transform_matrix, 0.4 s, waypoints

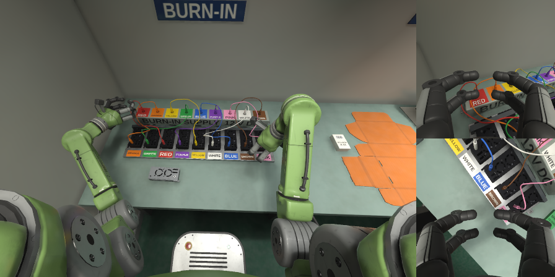R 439 -182 165, 16 15 -98, 81 -58 4, 26, tips 19 -21 131, 18 21 131, -18 21 131, -18 -20 131. L 647 367 196, 92 -35 -18, -35 -94 -1, 21, tips 19 19 130, 18 -19 131, -18 -18 130, -18 18 130. Base. Camera 104 2 715, 57 1 -82, 2 -100 0
right matrix: 0.563 0.812 0.156 0.439 0.800 -0.583 0.146 -0.182 0.209 0.043 -0.977 0.165; gripper: 0.026; thumb: 0.019 -0.021 0.131; index: 0.018 0.021 0.131; middle: -0.018 0.021 0.131; ring: -0.018 -0.020 0.131
left matrix: 0.162 -0.351 0.922 0.647 -0.067 -0.936 -0.345 0.367 0.984 -0.005 -0.175 0.196; gripper: 0.021; thumb: 0.019 0.019 0.130; index: 0.018 -0.019 0.131; middle: -0.018 -0.018 0.130; ring: -0.018 0.018 0.130
base: 0.000 0.000 0.000

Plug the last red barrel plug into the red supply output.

right matrix: 0.681 0.700 0.215 0.438 0.681 -0.713 0.166 -0.170 0.270 0.033 -0.962 0.177; gripper: 0.050; thumb: 0.019 -0.033 0.132; index: 0.018 0.033 0.131; middle: -0.018 0.033 0.132; ring: -0.018 -0.033 0.132
left matrix: 0.311 -0.402 0.861 0.567 -0.143 -0.915 -0.376 0.345 0.940 -0.006 -0.342 0.256; thumb: 0.019 0.019 0.131; index: 0.018 -0.018 0.131; middle: -0.018 -0.019 0.130
